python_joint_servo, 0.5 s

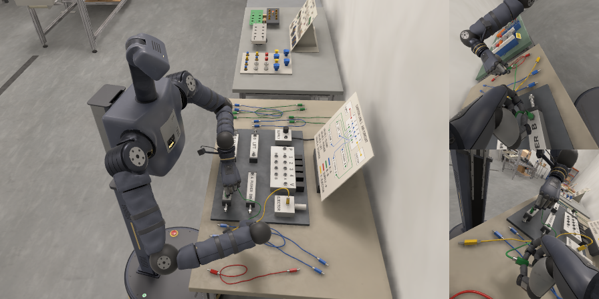R joints 33 32 -40 90 83 -96 -70, 419 -154 51, -16 -6 -98, -37 93 0, 1, tips 17 35 105, 19 57 108, 6 45 63, -10 43 56, -22 42 51. L joints 21 43 -61 135 35 -66 9, 304 50 71, -1 0 -100, -43 90 1, 0, tips 17 -36 106, 19 -57 107, 7 -44 65, -10 -42 58, -22 -41 52. Torso joints 748. Base. Camera 649 -961 1250, -24 71 -66, 96 29 -4
right.servo_j([0.568, 0.565, -0.697, 1.570, 1.445, -1.682, -1.229])
right.gripper.move(0.001)
right.move_thumb(0.017, 0.035, 0.105)
right.move_index(0.019, 0.057, 0.108)
right.move_middle(0.006, 0.045, 0.063)
right.move_ring(-0.010, 0.043, 0.056)
right.move_little(-0.022, 0.042, 0.051)
left.servo_j([0.370, 0.755, -1.061, 2.354, 0.608, -1.148, 0.151])
left.gripper.move(0.000)
left.move_thumb(0.017, -0.036, 0.106)
left.move_index(0.019, -0.057, 0.107)
left.move_middle(0.007, -0.044, 0.065)
left.move_ring(-0.010, -0.042, 0.058)
left.move_little(-0.022, -0.041, 0.052)
torso.move(0.748)
base.move(0.000, 0.000, 0.000)

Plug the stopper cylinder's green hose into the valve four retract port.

right.servo_j([0.484, 0.603, -0.572, 1.702, 1.587, -1.642, -0.841])
right.gripper.move(0.000)
right.move_thumb(0.018, 0.041, 0.103)
right.move_index(0.020, 0.049, 0.103)
right.move_middle(0.006, 0.045, 0.062)
right.move_ring(-0.011, 0.042, 0.057)
right.move_little(-0.021, 0.041, 0.051)
left.servo_j([0.399, 0.752, -1.044, 2.390, 0.638, -1.195, 0.171])
left.gripper.move(0.035)
left.move_thumb(0.014, -0.011, 0.115)
left.move_index(0.014, -0.087, 0.120)
left.move_middle(0.007, -0.043, 0.074)
left.move_ring(-0.010, -0.041, 0.064)
left.move_little(-0.021, -0.039, 0.059)
